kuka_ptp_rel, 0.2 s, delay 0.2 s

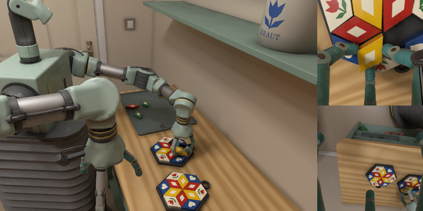R joints -16 119 27 121 -92 99 99, 355 -373 284, 0 0 -100, 0 100 0, 142, tips 0 -82 147, 71 41 147, -71 41 147. L joints 76 11 -79 69 -143 112 130, 577 37 46, 0 0 -100, -34 94 0, 42, tips 0 29 146, 26 -14 146, -24 -14 146. Torso joints 394. Base. Camera 468 -773 749, 0 86 -51, 100 2 4

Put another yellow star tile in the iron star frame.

L: PTP_REL {A1 -0.05, A2 -0.05, A3 -0.01, A4 -0.05, A5 -0.02, A6 -0.05, A7 0.03}
L: GRIP(26.5)
L: SET_index({index_x 1.5, index_y -0.5, index_z 0.2})
